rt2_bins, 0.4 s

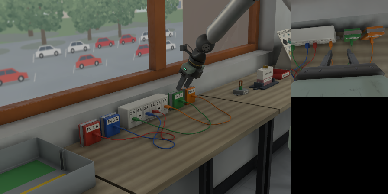R 651 28 881, 50 -1 -86, -1 -100 0, 48. Base. Camera -221 1237 1255, 65 -71 -27, -75 -66 -4

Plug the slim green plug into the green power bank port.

0 93 181 162 129 127 128 101 128 128 128
